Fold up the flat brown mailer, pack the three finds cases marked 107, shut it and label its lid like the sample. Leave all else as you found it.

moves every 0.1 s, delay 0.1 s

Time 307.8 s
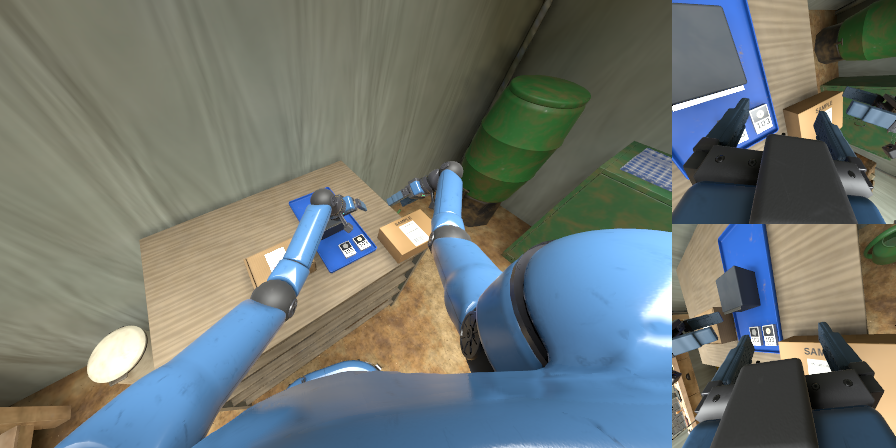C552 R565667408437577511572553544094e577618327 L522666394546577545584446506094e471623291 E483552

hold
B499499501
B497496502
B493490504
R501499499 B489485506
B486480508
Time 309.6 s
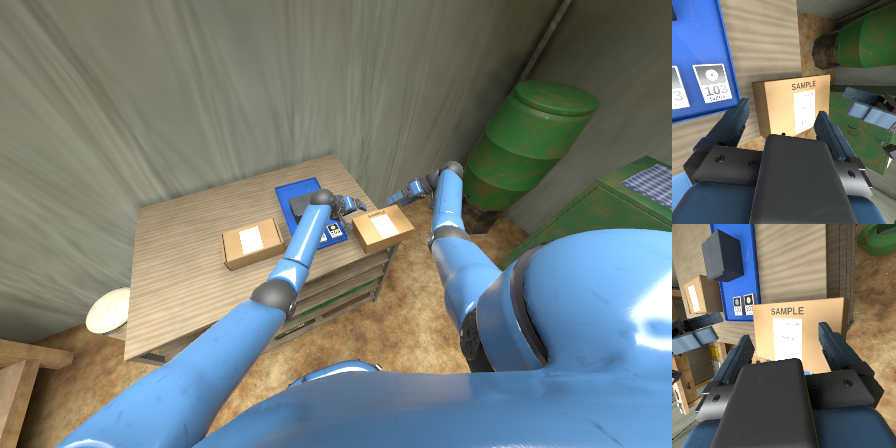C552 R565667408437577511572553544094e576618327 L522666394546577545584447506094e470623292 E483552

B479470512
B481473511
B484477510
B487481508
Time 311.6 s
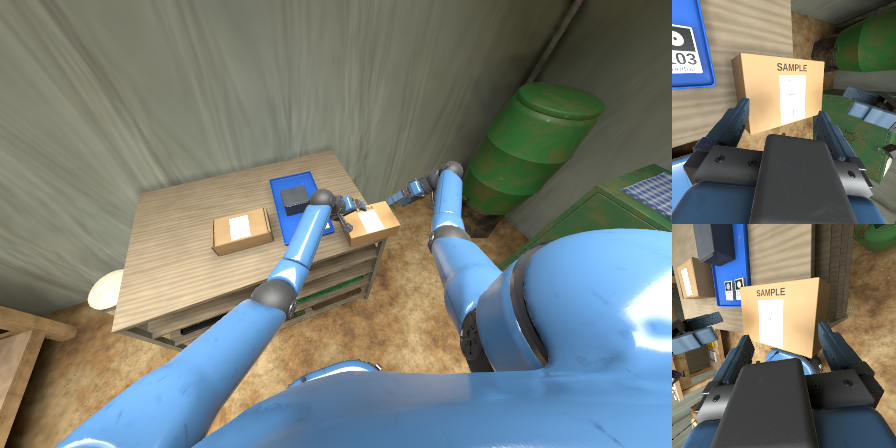C552 R565667408437577511572553544094e577618327 L522667394546577545584446506094e471623292 E483552

R500509500e500509500 L500508500e500509500
hold
R500499499
hold
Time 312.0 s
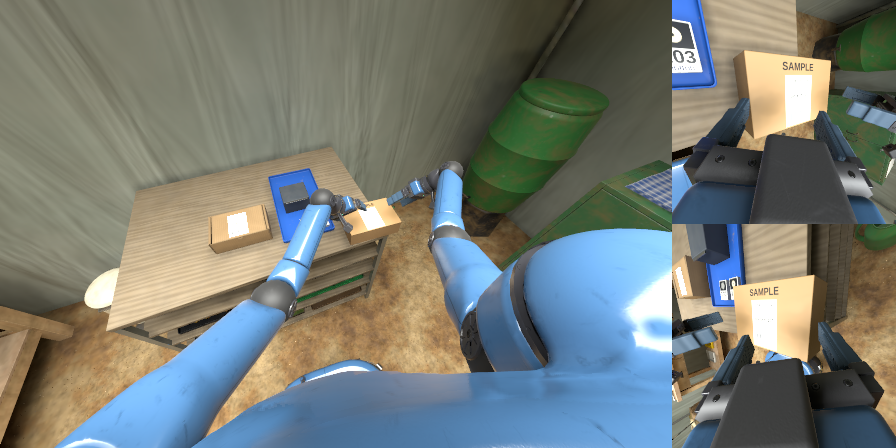C552 R565667408437577511572553544094e577618326 L522666394546577545584446506094e471623291 E483552

hold
R499502500 L500502500
R496509500 L500510502
R493516500 L500519503
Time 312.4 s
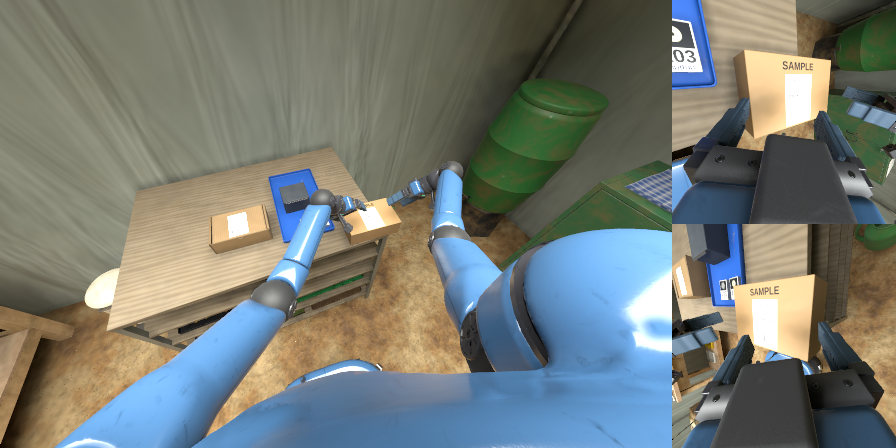C552 R565667408437577511572553544094e576618327 L522666394546577545584446506094e471623291 E483552

R492522500 L501524503
R493525499 L502526502
R494522499 L504522501
R496517499 L505516501
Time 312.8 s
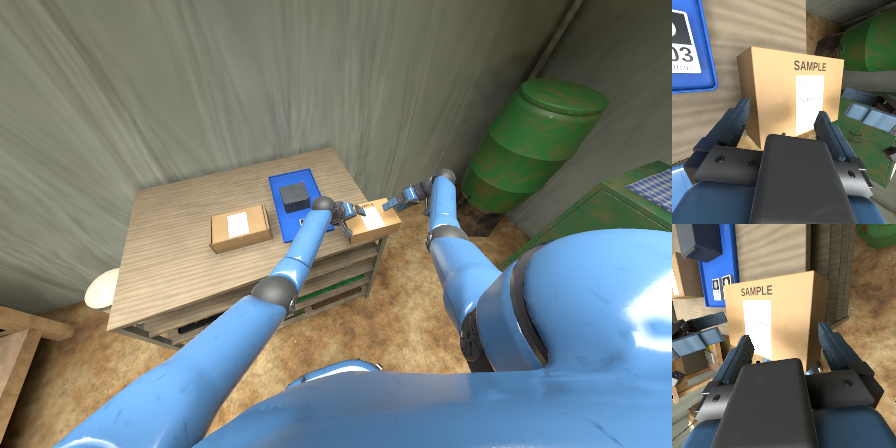C552 R562677408437577511572553544094e575618327 L522677395546577545584446506094e471620293 E483552

R497511498 L505510501
R497506498 L504504501
R498503499500499500500 L502502500
hold
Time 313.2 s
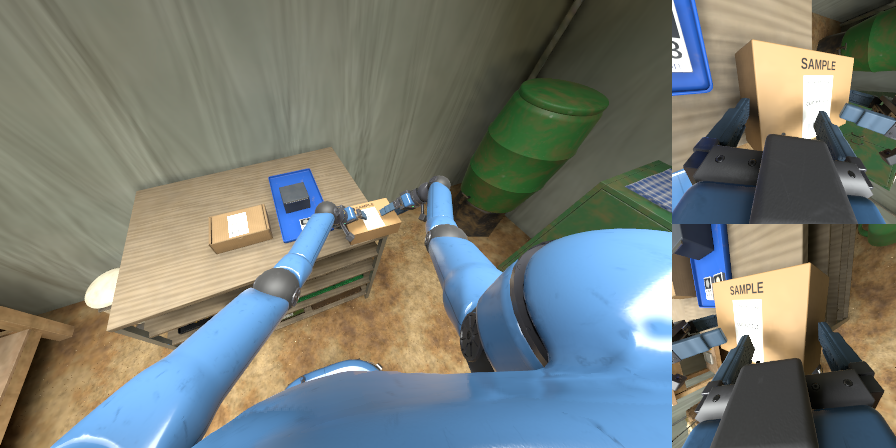C552 R560682408437577511572553544094e574618327 L524682396546577545584446506094e473616296 E483552

hold
hold
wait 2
R501499500 L501499500
hold
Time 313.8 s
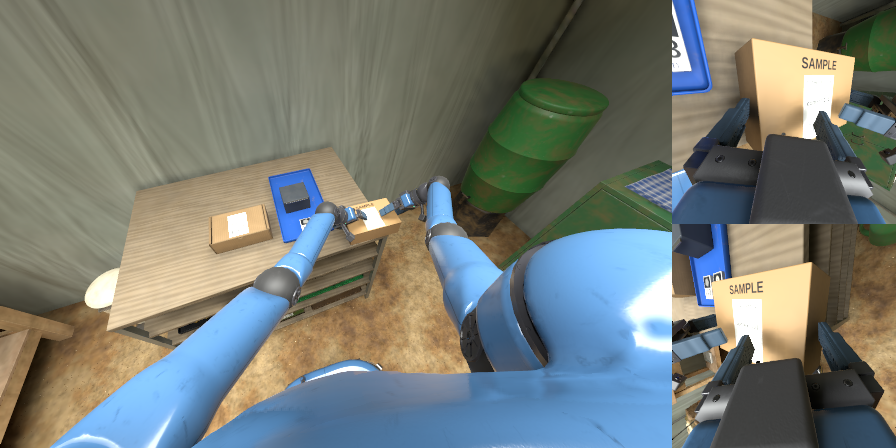C552 R560683408436577510572554545094e575617328 L524682396546577545584446506094e473616296 E483552

R500499500
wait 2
R500499499500500500497
hold
R500500500
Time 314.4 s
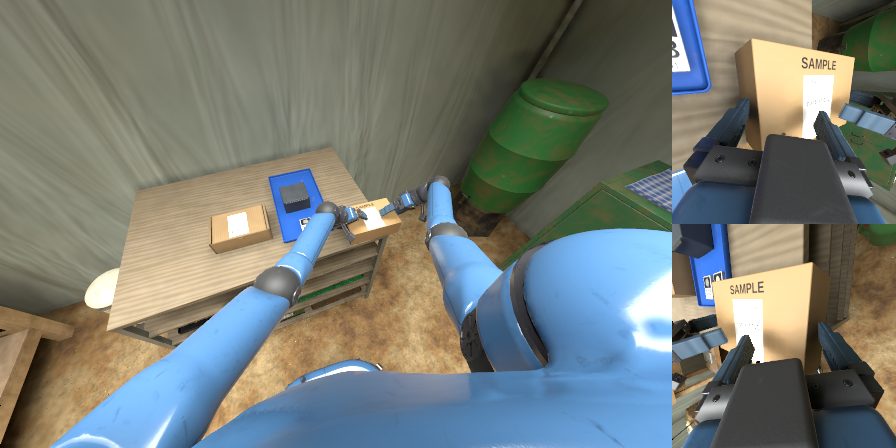C552 R560683408436577510572554545094e575617328 L525682396546577545584446506094e473616296 E483552

hold
R500499500500500500497
R500499500500500500497
hold
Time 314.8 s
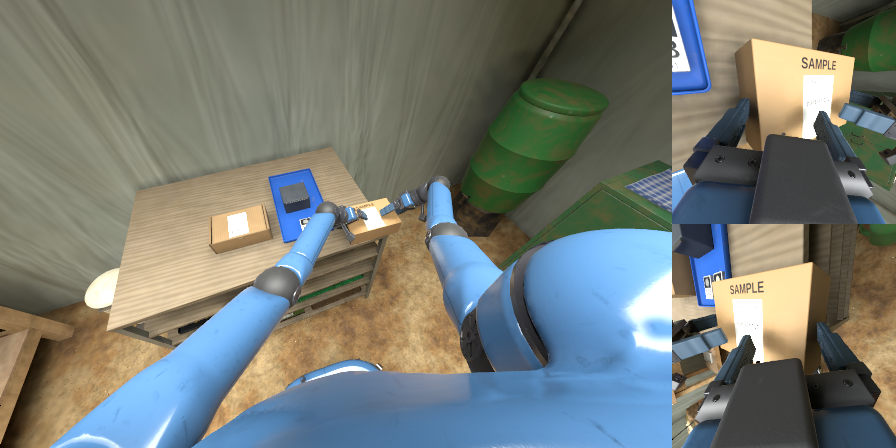C552 R561683408436577510572554545090e575617328 L525682396546577545584446506094e473616296 E483552

R500500500500500500497
hold
R500499499500500500497
hold
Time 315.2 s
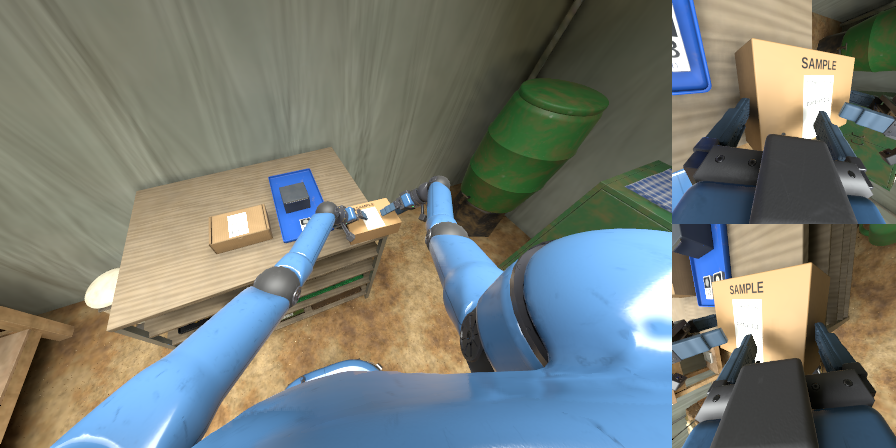C552 R561683408436577510572554545085e575617328 L525682396546577545584447506094e473616296 E483552

R499500500500500500497
L501499499
R499499499500500501497
R499499499
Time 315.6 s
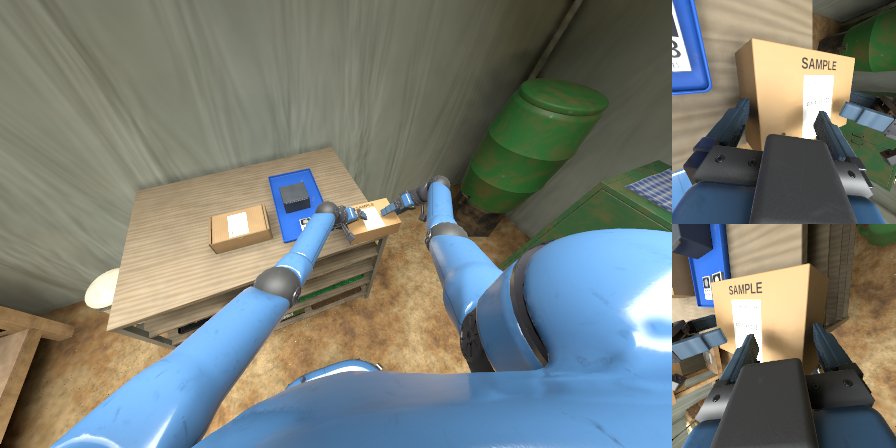C552 R561683408437577510572553544080e575617328 L524682396545577545584447506094e473616296 E483552

R498500499500500500497
hold
R498499499500499501497
hold
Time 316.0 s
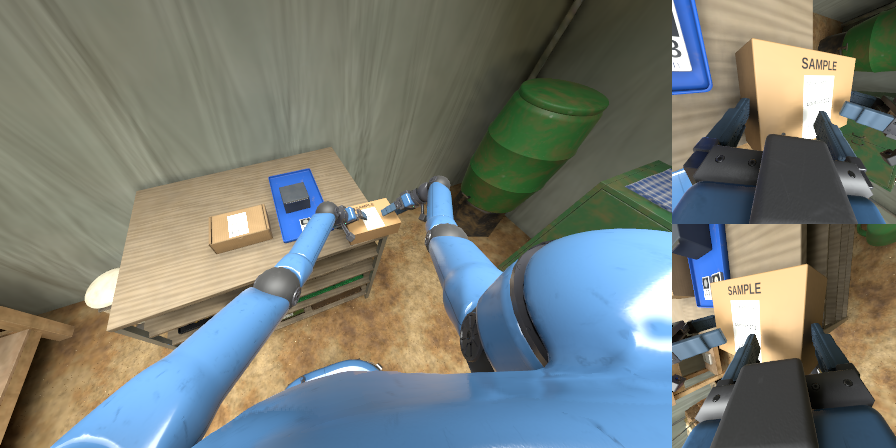C552 R561683408437577511572553544076e575617327 L524682396545577545585447506094e473616296 E483552

R498500499500500501497
hold
R497499499500500501497
R497499499
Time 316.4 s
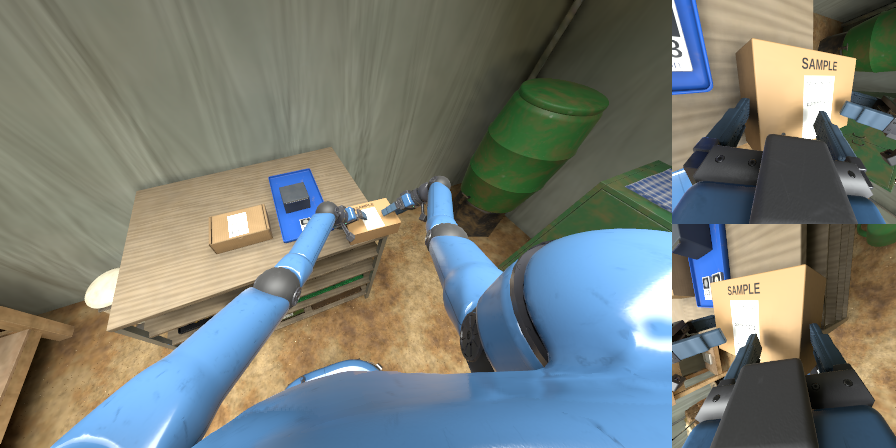C552 R561683408437577511572553544072e575617328 L524682396545577545585447506094e473616296 E483552

L502499500
hold
hold
hold
R498500498500499501497
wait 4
